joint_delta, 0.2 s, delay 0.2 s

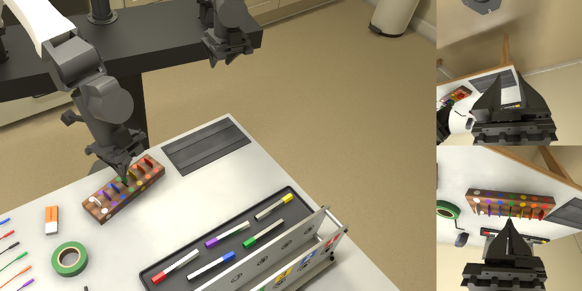R joints 23 43 74 35 89 -3, 539 -92 62, 43 21 -88, -44 90 0, 1. L joints 18 7 108 56 93 16, 343 206 126, 17 0 -98, 2 100 0, 36. Camera 1039 -135 709, -58 30 -76, 39 92 6

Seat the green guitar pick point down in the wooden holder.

R501500517484500499499
